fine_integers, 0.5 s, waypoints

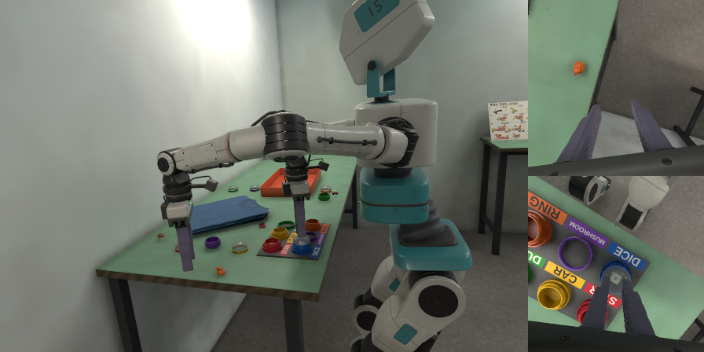R 309 152 69, 0 0 -100, -35 94 0, 20. L 552 401 89, 0 0 -100, -41 91 0, 50. Base. Camera 104 1090 485, 30 -92 -24, -95 -29 -9
30939,15166,6929,5612,-30896,54,2010,55185,40120,8852,-6575,30699,39,4993,0,0,0

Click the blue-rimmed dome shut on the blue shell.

30930,15186,5951,5619,-30892,60,1600,55179,40126,8847,-6576,30701,42,4994,19,-11,-3
